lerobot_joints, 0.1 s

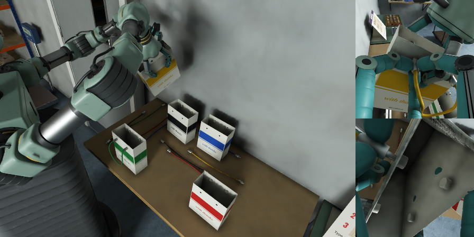R joints 130 16 -103 81 -95 88 -59, 573 -10 1341, 42 20 -89, 16 -98 -14, 66, tips 0 -46 146, 30 25 145, -30 25 145. L joints 89 32 -52 75 -72 77 -118, 584 36 1394, 7 -98 -21, -81 -18 55, 7, tips 0 12 131, 10 -6 131, -9 -6 132. Torso joints 453. Base. Camera 227 -730 1801, 40 62 -68, 87 -49 6
{"right_j1.pos": 130.3, "right_j2.pos": 16.0, "right_j3.pos": -102.7, "right_j4.pos": 80.7, "right_j5.pos": -94.9, "right_j6.pos": 88.1, "right_j7.pos": -59.2, "right_grip.pos": 47, "right_thumb_x.pos": 0.0, "right_thumb_y.pos": -46.0, "right_thumb_z.pos": 145.5, "right_index_x.pos": 30.0, "right_index_y.pos": 24.8, "right_index_z.pos": 145.3, "right_middle_x.pos": -29.8, "right_middle_y.pos": 24.8, "right_middle_z.pos": 144.9, "left_j1.pos": 89.0, "left_j2.pos": 31.5, "left_j3.pos": -52.2, "left_j4.pos": 74.8, "left_j5.pos": -72.0, "left_j6.pos": 76.8, "left_j7.pos": -118.5, "left_grip.pos": 5, "left_thumb_x.pos": 0.0, "left_thumb_y.pos": 12.3, "left_thumb_z.pos": 131.4, "left_index_x.pos": 9.8, "left_index_y.pos": -5.6, "left_index_z.pos": 131.4, "left_middle_x.pos": -8.8, "left_middle_y.pos": -5.9, "left_middle_z.pos": 131.6, "t1.pos": 453.0, "forward.pos": 0.0, "left.pos": 0.0, "turn_left.pos": 0.0}

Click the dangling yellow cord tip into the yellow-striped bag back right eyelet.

{"right_j1.pos": 130.7, "right_j2.pos": 15.0, "right_j3.pos": -102.8, "right_j4.pos": 80.2, "right_j5.pos": -94.9, "right_j6.pos": 88.5, "right_j7.pos": -60.2, "right_grip.pos": 36, "right_thumb_x.pos": 0.0, "right_thumb_y.pos": -38.1, "right_thumb_z.pos": 145.5, "right_index_x.pos": 25.3, "right_index_y.pos": 14.5, "right_index_z.pos": 144.4, "right_middle_x.pos": -23.8, "right_middle_y.pos": 13.7, "right_middle_z.pos": 143.1, "left_j1.pos": 88.8, "left_j2.pos": 30.8, "left_j3.pos": -52.5, "left_j4.pos": 75.0, "left_j5.pos": -72.0, "left_j6.pos": 76.4, "left_j7.pos": -118.2, "left_grip.pos": 4, "left_thumb_x.pos": 0.0, "left_thumb_y.pos": -4.1, "left_thumb_z.pos": 119.2, "left_index_x.pos": -11.7, "left_index_y.pos": 7.5, "left_index_z.pos": 110.8, "left_middle_x.pos": 12.4, "left_middle_y.pos": 7.6, "left_middle_z.pos": 110.4, "t1.pos": 453.0, "forward.pos": 0.1, "left.pos": -0.1, "turn_left.pos": 0.0}
